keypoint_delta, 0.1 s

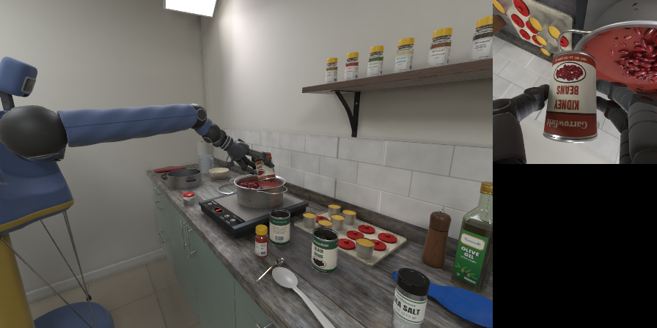R 65 221 926, 77 59 24, -53 40 75, 65, tips 0 -48 177, 15 40 178, -15 40 178. Base. Camera 468, -1 22 98, 100 3 0

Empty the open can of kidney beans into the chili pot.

R513500468487515505512485497t500541488i500469491m500469491
